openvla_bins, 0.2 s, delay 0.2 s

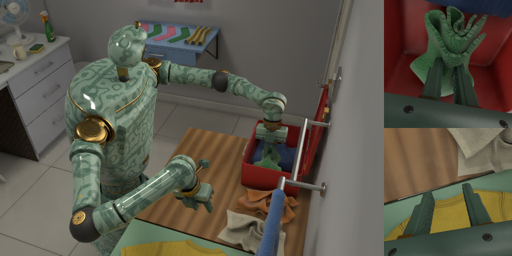R 34 253 1100, 31 64 70, 89 6 -45, 39. L 298 106 1328, 1 92 40, 93 14 -34, 15. Base. Camera 1026, -4 -79 -61

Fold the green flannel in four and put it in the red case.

128 128 128 128 128 128 91 128 128 128 128 128 128 19 128 128 128
